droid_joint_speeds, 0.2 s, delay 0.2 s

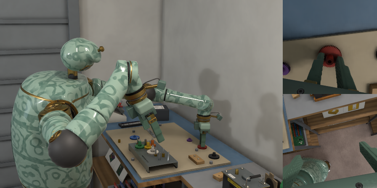R joints 112 75 -61 131 146 -122 81, 399 -293 316, 39 14 -91, 34 -94 0, 110. L joints 95 17 -101 28 127 -95 39, 674 288 37, 0 0 -100, 0 -100 0, 23. Torso joints 270. Base. Camera 361 -1271 680, 0 97 -24, 100 0 0

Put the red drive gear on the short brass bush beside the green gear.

[0.00, 0.00, 0.00, 0.00, 0.00, 0.00, 0.00, 0.00, 0.00, 0.00, 0.00, 0.01, 0.00, 0.00, 0.00, 1.00, 0.000, 0.000, 0.000, 0.00]
